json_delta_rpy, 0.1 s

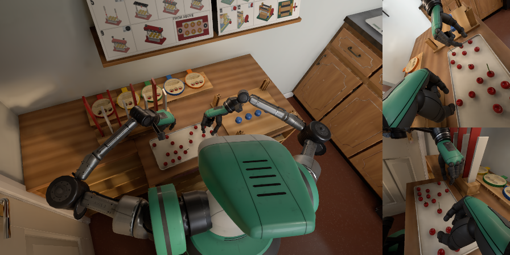R 424 -56 70, -51 26 -82, 45 89 0, 13, tips 15 27 124, 15 67 125, 6 43 74, -10 40 66, -21 39 60. L 465 129 72, 0 0 -100, -44 90 0, 13, tips 15 -27 124, 15 -66 125, 6 -43 74, -10 -40 66, -22 -39 60. Base. Camera -6 211 923, 47 -20 -86, -24 -97 9

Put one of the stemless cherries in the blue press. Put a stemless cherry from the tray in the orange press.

{"right": {"position": {"x": -7.5, "y": 2.3, "z": -12.5}}, "left": {"position": {"x": -1.6, "y": 1.0, "z": -12.0}}}
